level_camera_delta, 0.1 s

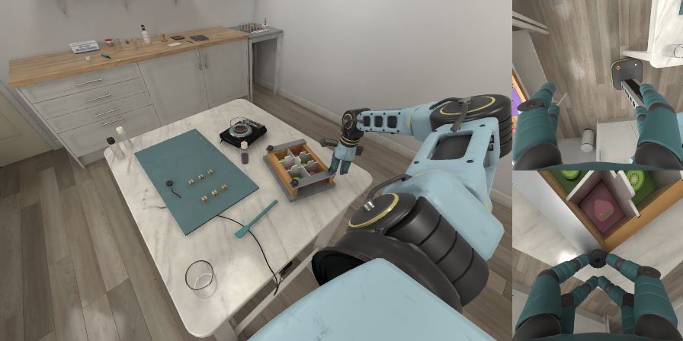R 313 561 551, 0 100 0, 30 0 95, 19, tips 19 -17 130, 19 18 131, -19 6 130, -19 -4 131. L -480 178 -109, 0 100 0, 85 0 53, 112, tips 19 66 131, 19 -66 131, -19 -66 131, -19 66 131. Base. Head -43 46. Camera 654, 0 71 70, 100 0 0

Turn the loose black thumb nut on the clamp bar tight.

R500499499500504500485t500524488i500465479m500468475r500534474 L500500500 B500500500
